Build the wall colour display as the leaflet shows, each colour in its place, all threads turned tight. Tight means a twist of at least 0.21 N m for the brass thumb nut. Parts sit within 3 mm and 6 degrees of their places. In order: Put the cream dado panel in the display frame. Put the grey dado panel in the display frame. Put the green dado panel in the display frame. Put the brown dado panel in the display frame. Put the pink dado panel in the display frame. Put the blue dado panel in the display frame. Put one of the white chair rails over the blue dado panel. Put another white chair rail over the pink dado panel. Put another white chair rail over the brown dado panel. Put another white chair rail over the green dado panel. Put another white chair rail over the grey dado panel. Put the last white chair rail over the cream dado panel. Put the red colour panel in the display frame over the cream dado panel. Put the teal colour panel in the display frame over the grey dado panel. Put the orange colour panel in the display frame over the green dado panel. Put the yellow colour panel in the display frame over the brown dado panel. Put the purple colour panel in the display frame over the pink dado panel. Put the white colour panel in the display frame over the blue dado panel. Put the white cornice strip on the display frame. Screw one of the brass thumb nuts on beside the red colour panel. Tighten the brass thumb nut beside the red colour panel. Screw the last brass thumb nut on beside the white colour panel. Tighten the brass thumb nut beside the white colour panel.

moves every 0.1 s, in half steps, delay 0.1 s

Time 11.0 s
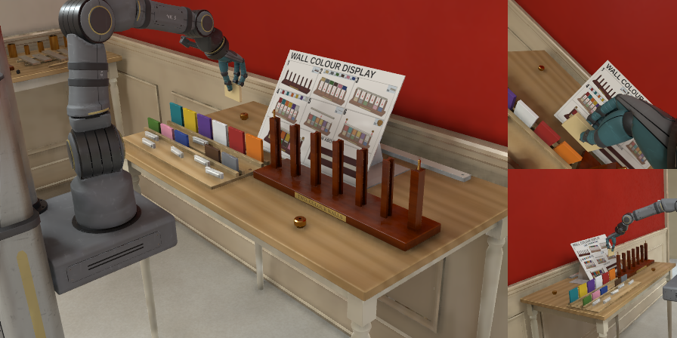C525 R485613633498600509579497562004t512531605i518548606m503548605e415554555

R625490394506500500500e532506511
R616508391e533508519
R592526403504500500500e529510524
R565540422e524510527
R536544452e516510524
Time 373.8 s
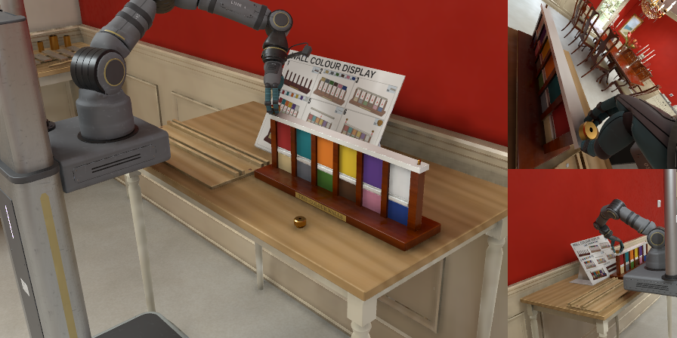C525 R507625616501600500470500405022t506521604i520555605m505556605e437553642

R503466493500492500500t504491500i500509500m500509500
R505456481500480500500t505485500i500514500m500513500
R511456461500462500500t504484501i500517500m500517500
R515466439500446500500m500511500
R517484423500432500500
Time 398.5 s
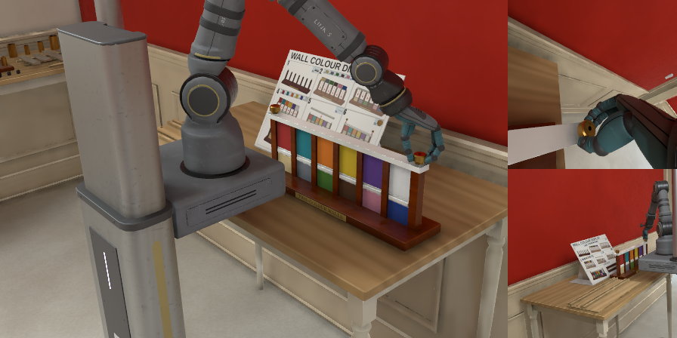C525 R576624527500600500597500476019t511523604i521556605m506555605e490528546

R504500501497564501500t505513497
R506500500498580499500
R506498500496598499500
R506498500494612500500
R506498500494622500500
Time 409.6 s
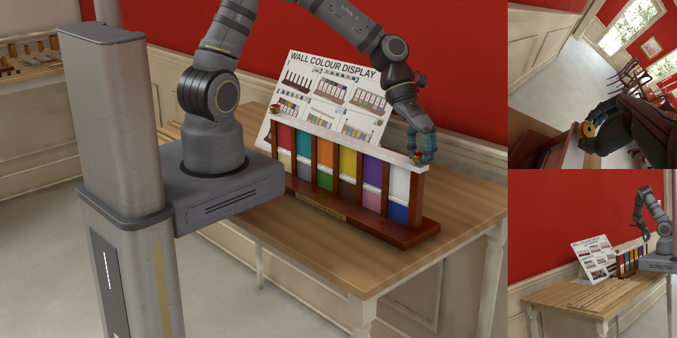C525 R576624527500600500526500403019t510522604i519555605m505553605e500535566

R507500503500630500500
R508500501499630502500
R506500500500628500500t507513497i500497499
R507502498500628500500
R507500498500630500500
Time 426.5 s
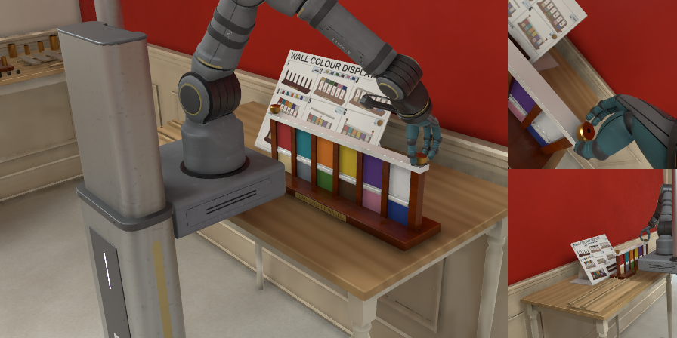C525 R577624528500600499559500581036t513515604i520564605m505564605e500536524

R499502497499358502500
R498502499499358502500
R498502499499358504500
R500504500499358504500
R500504500497364503500
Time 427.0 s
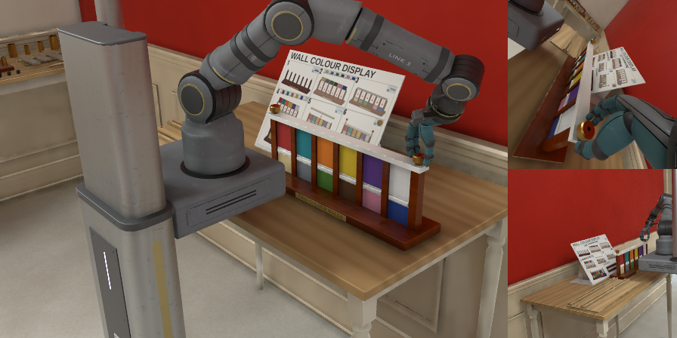C525 R577624527501600500467500594036t513515604i520564605m505564605e514549518

R500502500497402501500
R499500502497448501500
R500500500
hold
hold
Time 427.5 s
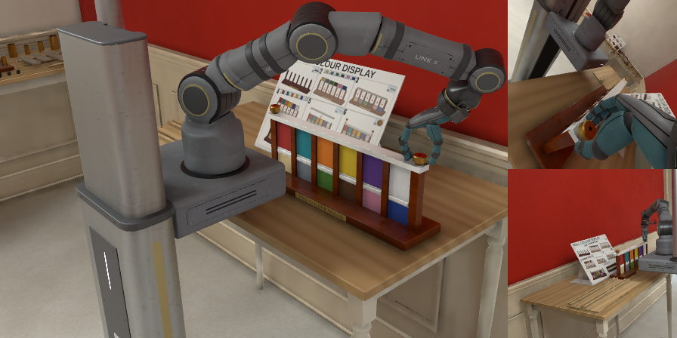C525 R577624527500600500423500564036t513515604i520564605m505564605e524558522

R502500501500502500500t500502500i500497500m500498500
R500500500500504500500t500505500i500495500m500495500
R500500500500508500500i500495500
R500500500500512500500t500505500i500495500m500495500
R499500502500522500500t500504500i500494500m500495500
R499500502500534500500t500504500i500499500m500499500
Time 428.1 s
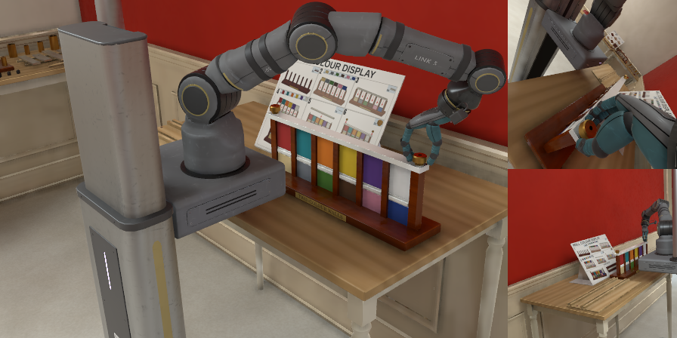C525 R577624527500600500427500568026t513520604i520559606m505559605e523558521

R502498501500564500500t500504500
R502498501500594500500t500504500m500501500
R502498501500616500500t501510497i499491498m500493498
R500498500500624500500t503521492i498484495m499487495
R499498502500626500500t505531486i497481494m499483493
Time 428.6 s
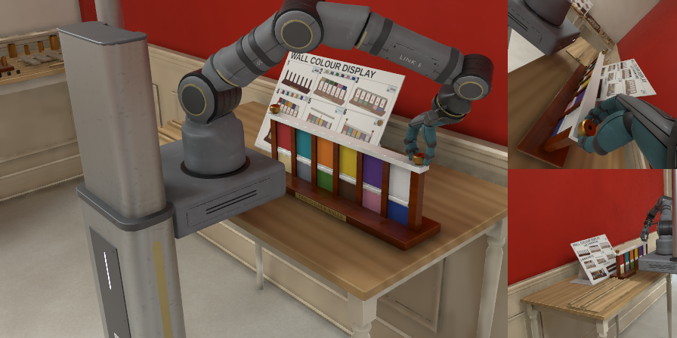C525 R577624527500600499477501597020t511524604i521557605m506556605e513548518

R499498502500628500500m499487494
R499498502501628498500t506531486i497482494m500487495
R499498502501626498500t506532485m500488495
R499498502500626500500
R501498503500624500500
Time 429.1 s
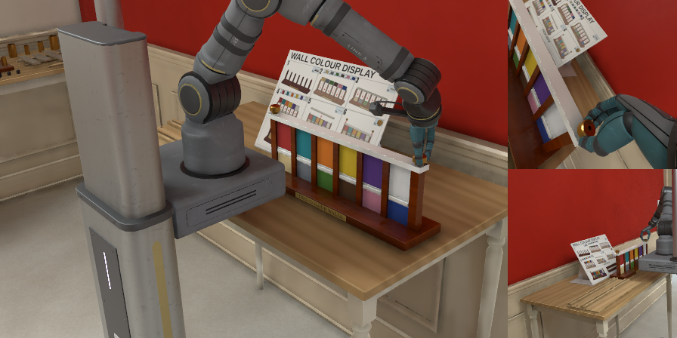C525 R577624527500600500559500581017t510524604i521555605m506553604e500537524

R501498503500616500500
R501500503498608499500
R501500503497594501500
R501500503498576499500t509532485
R503500503498560499500
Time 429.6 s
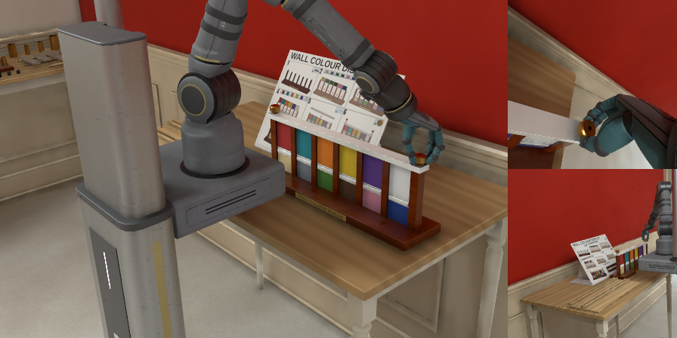C525 R576624527499600500600501508017t509525604i521554605m506554605e491529537

R502500505499552497500
R504500506500550500500e505500549
R505500504500550500500
R505500504498550499500
R505498504496550499500
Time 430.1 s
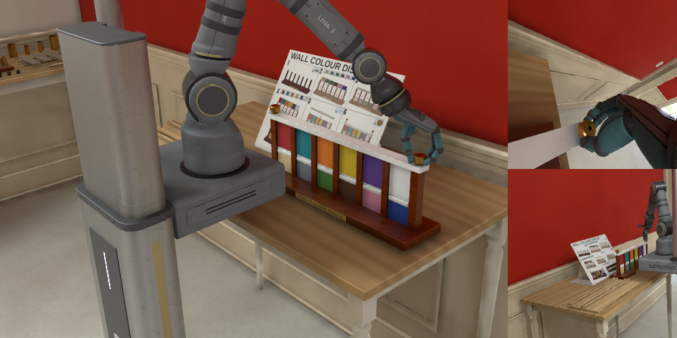C525 R576624527499600501594501466017t510525604i521555605m506554605e491529547

R506498502496548499500t510531485
R507498503498548499500e516512547
R507498503497548501500
R507498503497548501500
R507498503498548499500
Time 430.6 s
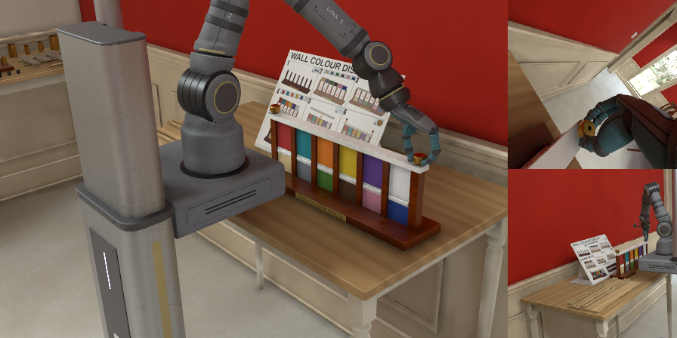C525 R576624527500600500576500435017t510524604i521554605m506553605e494531558

R507498503498548499500
R507498503498548499500
R507498503500548500500
R507498503500548500500
R508498501500548500500
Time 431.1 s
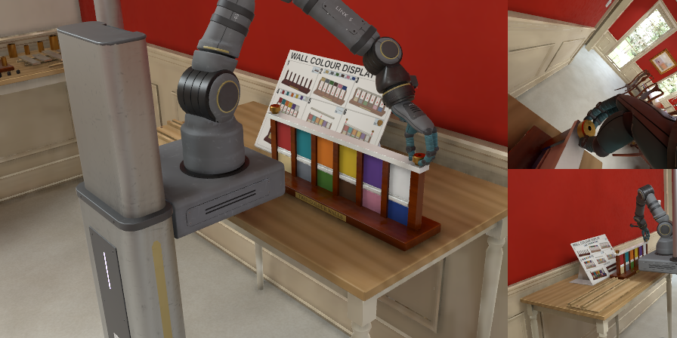C525 R576624527500600500547500412017t511524604i521554605m506553605e498535566

R508498501497548501500t510532485
R508498501497548501500
R508500501498546499500
R508500501500546500500
R508498501500548500500
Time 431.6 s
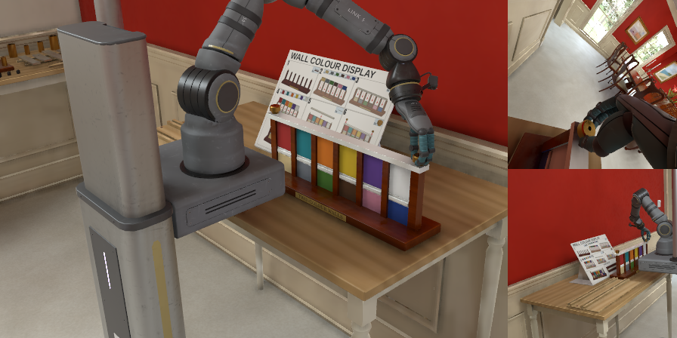C525 R576624527500600500509500400017t511524604i521554605m506553605e505541572

R509498499500548500500
R509498499498548499500
R509498499498548499500
R509498499500548500500t511532485i496482493
R507498498500548500500
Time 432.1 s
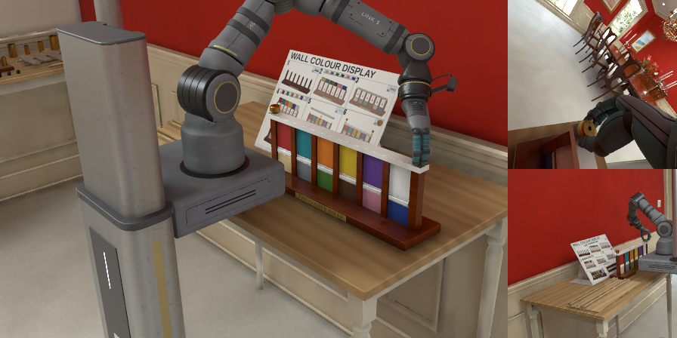C525 R576624528500600500477500403017t511524604i521554605m506553605e511546574

R507500498500548500500
R508500497500548500500
R508500497500548500500
R508498497499548502500
R508498497499548502500
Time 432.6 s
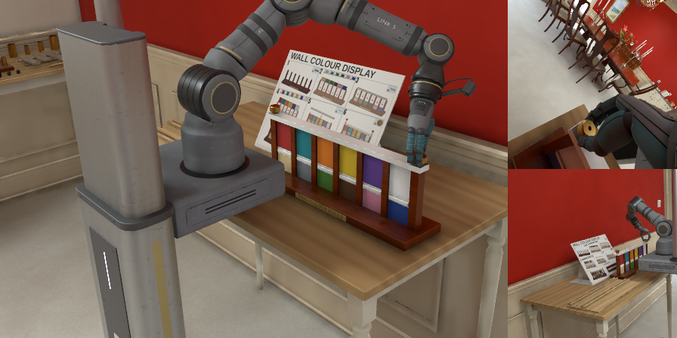C525 R576624528500600500441500420018t512524604i519555605m505553604e519554572

R508500497500548500500
R506500496498546499500
R506500496498546499500
R506498496500548500500
R507500494500548500500
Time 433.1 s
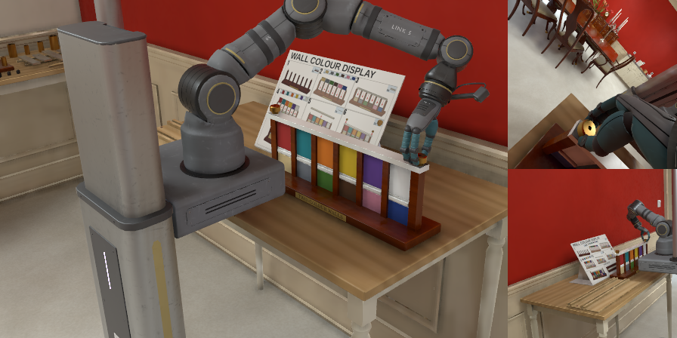C525 R576624528500600500418500442018t512524604i519555606m505553605e524558569

R507500494500548500500
R504500495499548502500
R504498495500548500500
R504498495500544500500
R504498495500534500500
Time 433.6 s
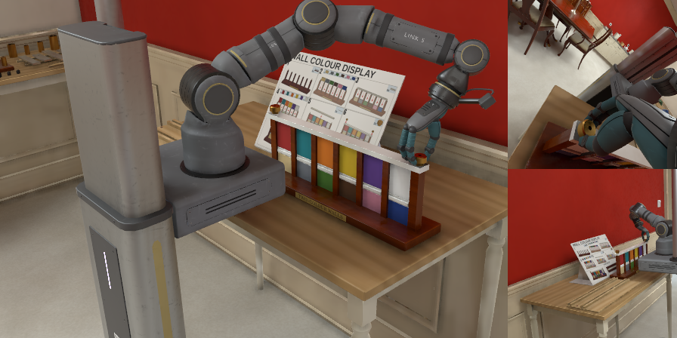C525 R576624528500600500403500475018t511524604i520555606m505554605e529563563

R504500495500524500500
R504500495500518500500
R502498494500516500500
R502498494500516500500
R501498496500516500500t513532485
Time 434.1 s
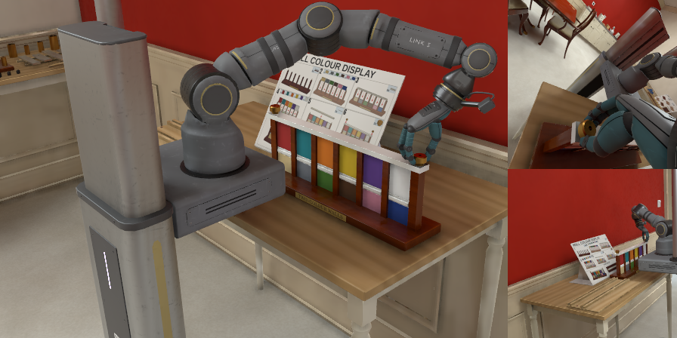C525 R576624528500600500400500495017t509525604i520555606m506555605e531565559

R501498496500518500500
R501498496500518500500
R501500496500518500500
R501500498500500500500
Rt515531485m499486494
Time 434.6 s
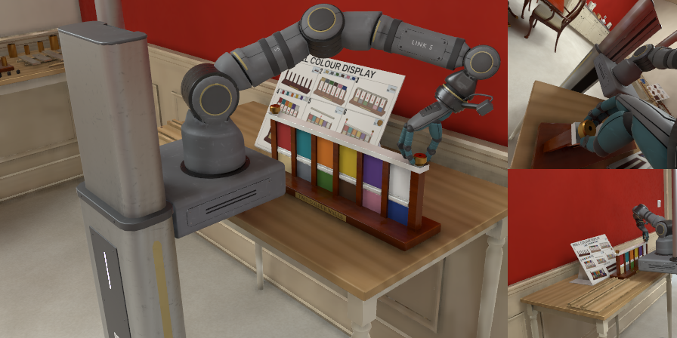C525 R576624528500600500400500506017t509525604i520555606m506555605e531565557

hold
hold
hold
R501500498500502500500
R501500498500510500500
R501500498500518500500
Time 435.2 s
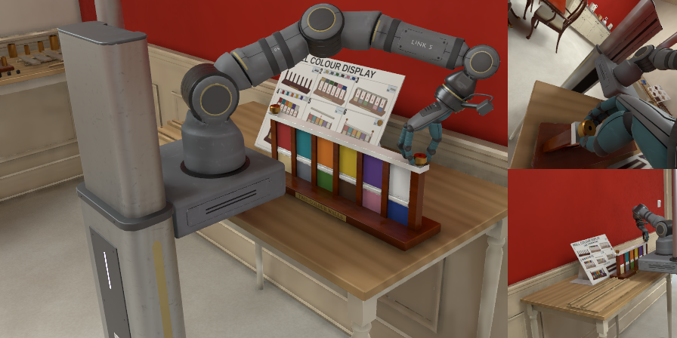C525 R576624528500600500400500505017t510525604i520555606m506555605e531565558

R501500498500524500500
R501500498500524500500t515532484
R501500498500526500500
R503500499500524500500
R501500498500518500500
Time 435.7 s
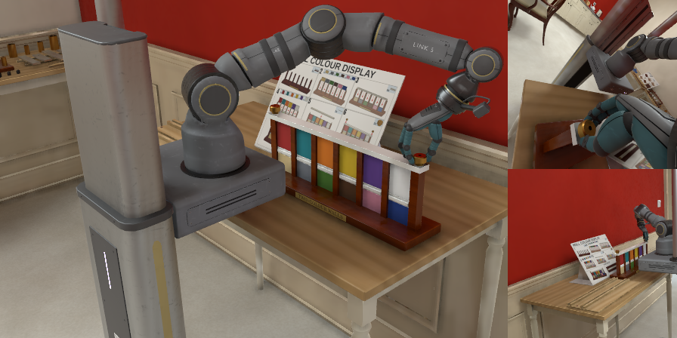C525 R577624528500600500402500520018t510525604i520555606m506555605e532566556

hold
Rt516532484m498485493
hold
hold
R501500498t510517495i498490497m501493498
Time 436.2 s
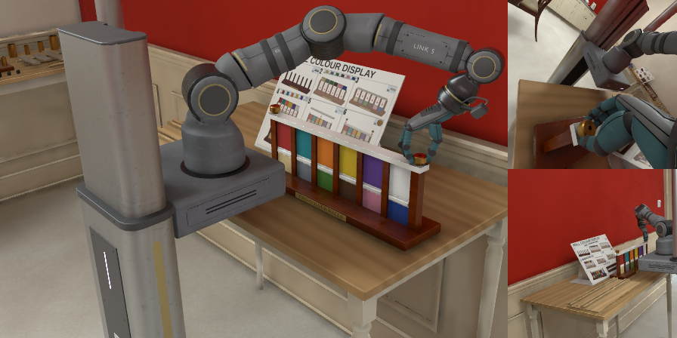C525 R577624528500600500403500525016t510525604i521556606m503552604e532566555

Rt499500500i500499500m501502501
Rt499499500i499500500m501503501
R501496498t500498500i499501500m501503500
R501486498t501498500i499502500m501503500
R499474497t501497500i500502500m501503500
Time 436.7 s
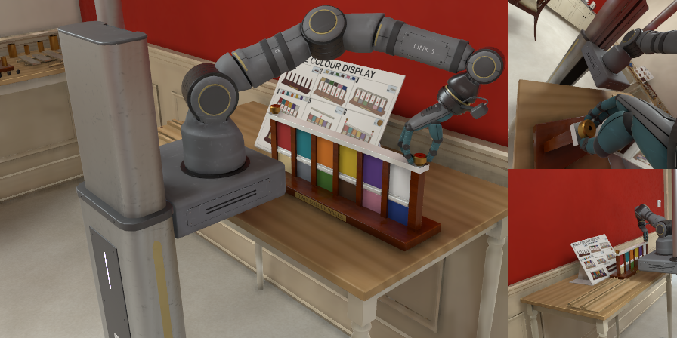C525 R577624528500600500403500526023t509522604i521558606m505558605e532566554

R493460495499496502500t502491500i500507499m501508500
R488450491500490500500t503487500i499512499m501513499e485468494
R480444486500478500500t503484500i499516499m500517499e479458498
R471444480500468500500t502483500i499517500m500518500
R458450471499460502500t501487500m500511500
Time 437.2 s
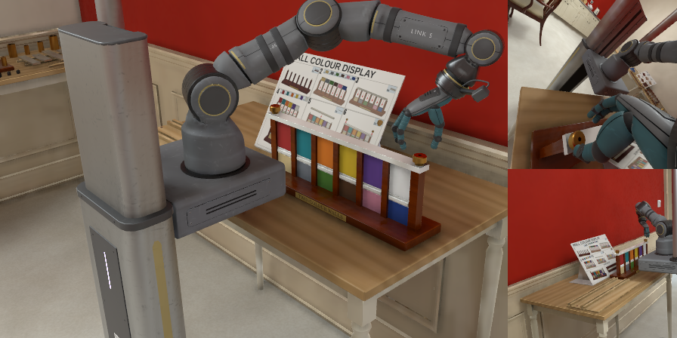C525 R574615526500600500402500518051t512508604i520572605m506572605e530561554

R449458461499456502500i500506500
R439468453499458502500m500501500
R437478452500462500500
R447488460500470500500
R461494472499480502500
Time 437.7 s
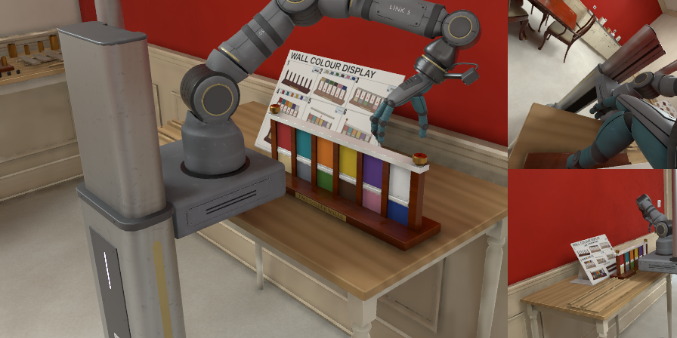C525 R563607517500600501401500488070t512498604i520581605m506581605e521549558

R480498486499488502500
hold
hold
R500500500
hold
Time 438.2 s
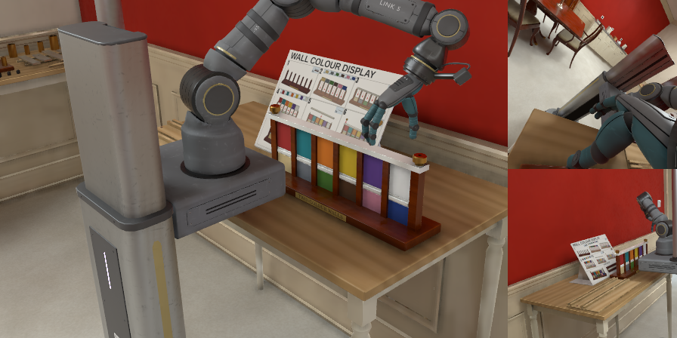C525 R559607514500600501402500481070t512498604i520581605m506581605e517545558

hold
hold
hold
hold
hold
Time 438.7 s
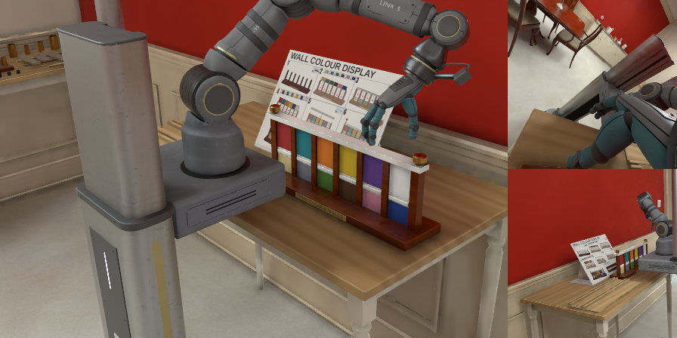C525 R559607514500600501402500481070t512498604i520581605m506581605e517545558

done
